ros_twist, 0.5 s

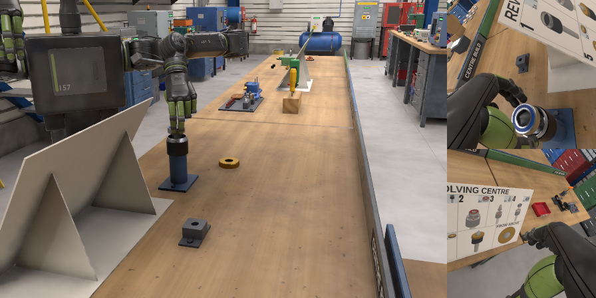R 456 -150 374, 0 0 -100, 100 0 0, 96, tips 15 -12 123, 21 106 124, 4 106 125, -13 107 122, -28 104 102. L 460 196 165, 1 0 -100, -98 19 -1, 51, tips 15 -14 124, 24 -80 125, 6 -80 125, -10 -41 64, -22 -40 59. Base. Camera 1458 -117 466, -86 39 -33, 41 91 -1

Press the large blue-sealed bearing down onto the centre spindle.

right_twist: {linear: {x: 0.000, y: 0.000, z: 0.000}, angular: {x: 0.00, y: 0.00, z: 0.00}}
right_gripper: {position: 0.096}
right_thumb: {thumb_x: 0.000, thumb_y: 0.000, thumb_z: 0.000}
right_index: {index_x: 0.000, index_y: 0.000, index_z: 0.000}
right_middle: {middle_x: 0.000, middle_y: 0.000, middle_z: 0.000}
right_ring: {ring_x: 0.000, ring_y: 0.000, ring_z: 0.000}
right_little: {little_x: 0.000, little_y: 0.000, little_z: 0.000}
left_twist: {linear: {x: -0.001, y: 0.000, z: 0.031}, angular: {x: 0.00, y: 0.00, z: 0.00}}
left_gripper: {position: 0.047}
left_thumb: {thumb_x: 0.001, thumb_y: -0.005, thumb_z: 0.000}
left_index: {index_x: 0.000, index_y: 0.002, index_z: 0.000}
left_middle: {middle_x: 0.000, middle_y: 0.005, middle_z: 0.000}
left_ring: {ring_x: 0.000, ring_y: 0.002, ring_z: 0.004}
left_little: {little_x: 0.001, little_y: 0.002, little_z: 0.003}
cmd_vel: {linear: {x: 0.000, y: 0.000}, angular: {z: 0.000}}
